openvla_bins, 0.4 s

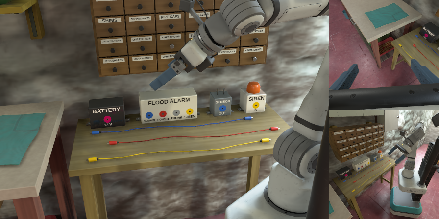R 2 -84 782, -68 48 55, 34 -46 82, 110. Base. Camera 694, -3 -90 -44

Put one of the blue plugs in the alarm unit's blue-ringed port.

129 157 142 128 128 128 255 128 128 128
